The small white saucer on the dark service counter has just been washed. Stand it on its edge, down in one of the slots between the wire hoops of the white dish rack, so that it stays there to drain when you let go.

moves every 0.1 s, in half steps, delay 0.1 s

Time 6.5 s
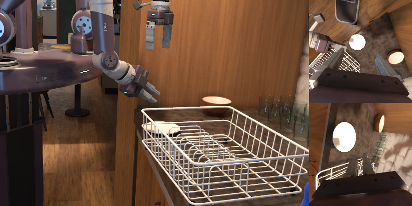C515 R505575558569558543535421550024e449475528 L505536582501600500556500583094e449440591

R465564504523506500500
R469578505522506501500
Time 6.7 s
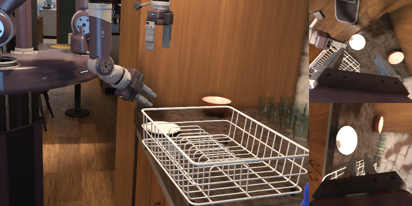C515 R501579558570555546536418544024e451479529 L505536582501600500556500583094e449440591

R478578503520506500500
R483566502516506499500
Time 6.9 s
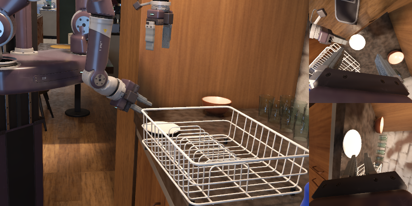C515 R498588559571552549537415536024e455489530 L505536582501600500556500583094e449440591

R490546500513504500500
R493524500
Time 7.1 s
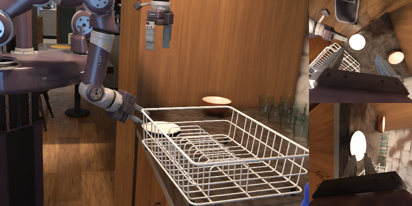C515 R497595559572548550538413530024e458498530 L505536582501600500556500583094e449440591

hold
hold
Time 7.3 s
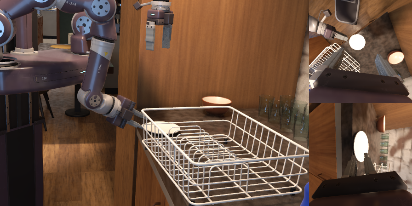C515 R496598559572547551538412527024e459502530 L505536582501600500556500583094e449440591

hold
R503504502
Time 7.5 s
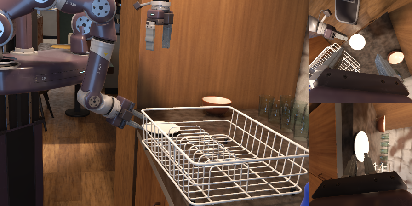C515 R496598559572547551538412527024e459502530 L505536582501600500556500583094e449440591

R508514506
R508522509
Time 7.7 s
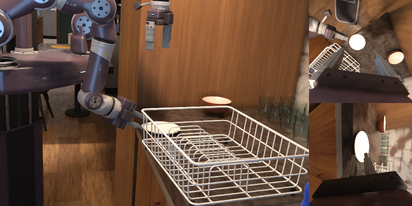C515 R497599560572547551538412527024e459503530 L505536582501600500556500583094e449440591

R508524509
R513516512
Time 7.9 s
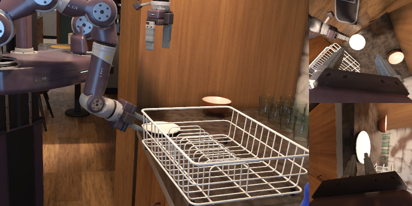C515 R498602561572547551538412527024e459505531 L505536582501600500556500583094e449440591

R518508513
R521500516
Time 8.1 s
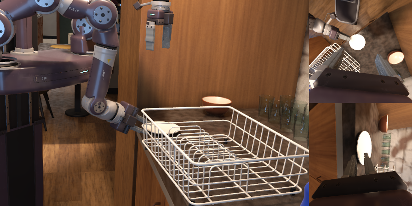C515 R500604562572547551538412527024e460507532 L505536582501600500556500583094e449440591

R519498514
R516498512
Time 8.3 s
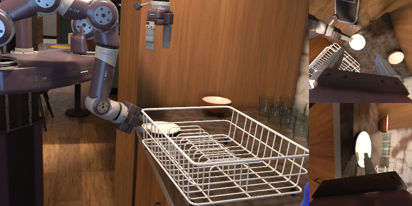C515 R502604564572547551538412527024e460508533 L505536582501600500556500583094e449440591

R510498507
R505498504
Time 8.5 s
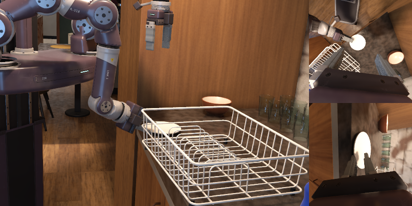C515 R504604565572547551538412527024e460508534 L505536582501600500556500583094e449440591

hold
hold
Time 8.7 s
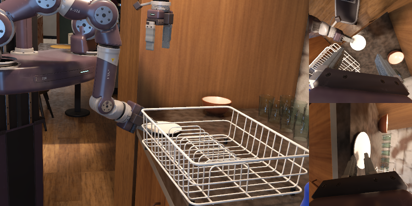C515 R505604565572547551538412527024e460508535 L505536582501600500556500583094e449440591

R497498500500500500476
hold
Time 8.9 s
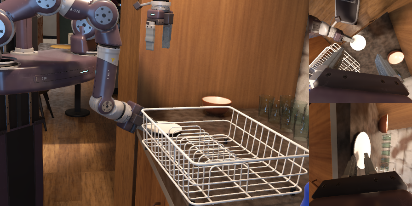C515 R505604566572547551538412527024e460508535 L505536582501600500556500583094e449440591

hold
hold
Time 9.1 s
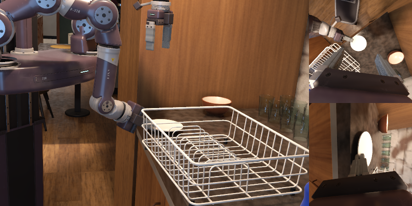C515 R505604566572547551539412527003e460508535 L505536582501600500556500583094e449440591

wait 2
R497486498
R497476498
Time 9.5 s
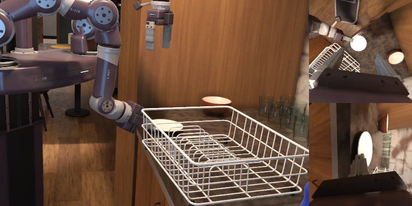C515 R505604566572547551539412527003e460508535 L505536582501600500556500583094e449440591

R498462496498500499500
R498450496496498499500
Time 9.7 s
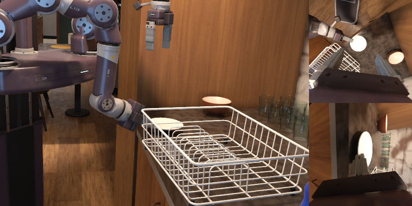C515 R505602565572547551539412528003e459505534 L505536582501600500556500583094e449440591

R500434493491498498500
R502424487486496499500
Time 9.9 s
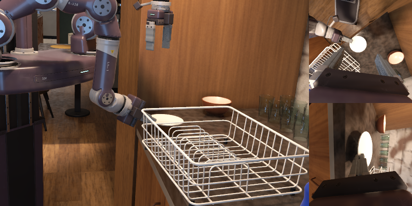C515 R505597565572548550538412529003e458500534 L505536582501600500556500583094e449440591

R505410476477492498500
R508402469470490497500
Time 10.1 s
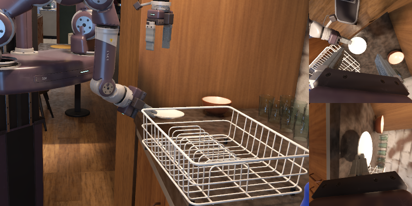C515 R505589564571551549538414534003e456491533 L505536582500600500556500583094e449440591

R510400460465490497500
R512406454464490498500
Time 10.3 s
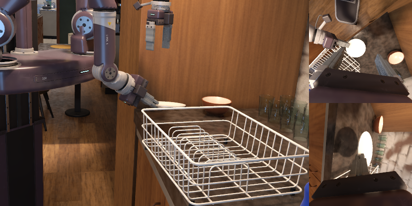C515 R506580561570556545536418545003e451480530 L505536582500600500556500583094e449440591

R515412446464490498500
R517416440464490498500
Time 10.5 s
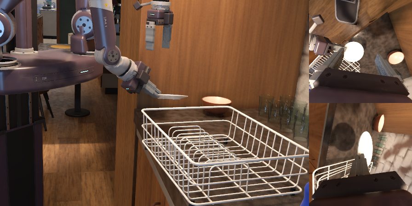C515 R507570556568561541534425556003e445469527 L505536582500600500556500583094e449440591

R517426433464490498500
R521432428462490497500
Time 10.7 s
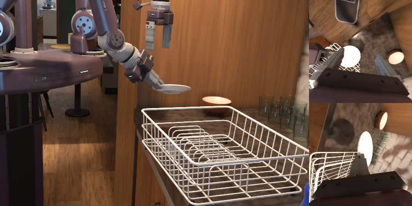C515 R509561550567565535531432567003e439461523 L505536582500600500556500583094e449440591

R520440426462490497500
R521444421462490497500
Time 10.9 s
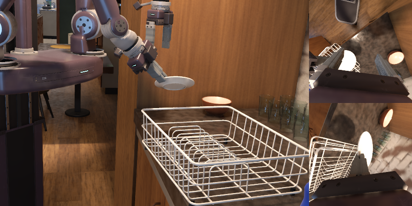C515 R511555543566569528528442577003e434456520 L505536582501600500556500583094e449440591

R522450417462490497500
R523458415463492500500
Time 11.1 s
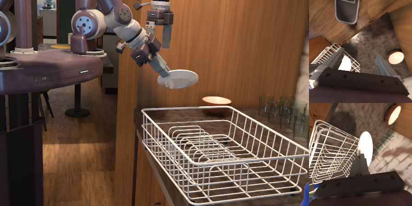C515 R513549535566572522524453585003e431453518 L505536582501600500556500583094e449440591

R523466415463492500500
R525472416462490497500
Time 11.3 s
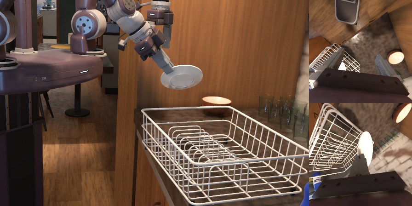C515 R515545526565575514521465591003e430451516 L505536582501600500556500583094e449440591

R525476416462490497500
R524482421462490497500
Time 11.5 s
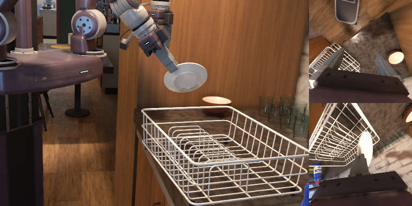C515 R518543518565576506517477596003e430450514 L505536582501600500556500583094e449440591

R522490424462490497500
R521494428462490497500
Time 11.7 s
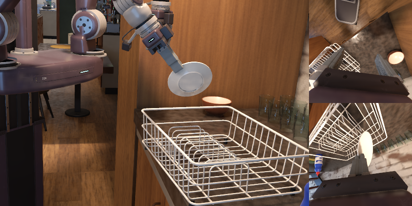C515 R521541509565576499513490599003e431451512 L505536582501600500556500583094e449440591

R518502436462490497500
R515508444462490497500
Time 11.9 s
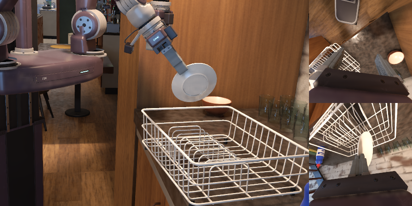C515 R523541502566575492509503600003e431453511 L505536582501600500556500583094e449440591

R512516454462490497500
R510522463464490498500
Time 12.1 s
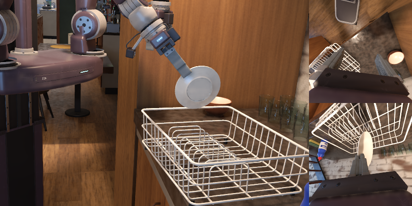C515 R525543496567573484506516599003e432457510 L505536582501600500556500583094e449440591

R506532475470492497500
R502536484477494498500
